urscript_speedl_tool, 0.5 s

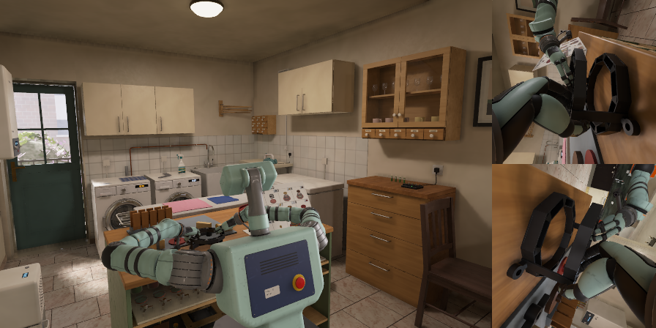R -143 535 1475, -56 56 62, -74 0 -67, 24, tips 13 20 104, 18 56 106, 4 56 106. L -265 537 1366, -8 77 63, -83 30 -48, 25, tips 12 -20 104, 18 -59 105, 3 -57 105. Base. Camera 1474, 0 12 99, 100 1 0

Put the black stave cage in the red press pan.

speedl(in_tool([0.000, 0.000, 0.000, 0.00, 0.00, 0.00]), a=5) # right
rq_move(248) # right
set_thumb([0.000, 0.010, -0.002]) # right
set_index([0.000, -0.013, -0.003]) # right
set_middle([0.000, -0.009, -0.003]) # right
speedl(in_tool([0.000, 0.000, 0.000, 0.00, 0.00, 0.00]), a=5) # left
rq_move(241) # left
set_thumb([0.000, -0.010, -0.002]) # left
set_index([0.000, 0.007, -0.002]) # left
set_middle([0.000, 0.007, -0.003]) # left
set_base([0.000, 0.000, 0.000])
